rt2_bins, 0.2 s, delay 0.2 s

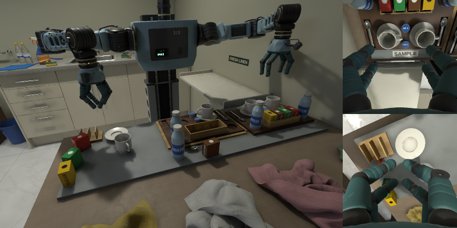R 338 -350 176, 1 1 -100, 34 94 1, 9, tips 19 -13 130, 19 12 130, -19 11 130, -19 -11 130. L 389 397 223, 0 0 -100, -5 -100 0, 79, tips 19 48 131, 19 -47 132, -19 -48 131, -19 48 131. Base. Camera 984 -259 420, -86 25 -45, 30 95 -4

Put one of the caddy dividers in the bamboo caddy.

0 123 109 100 129 128 145 225 128 128 128 128 128 128 128 128 128 128 128 128 128 128 128 128 128 128 74 128 128 128 128 128 128 128 128 128 128 128 128 128 128 128
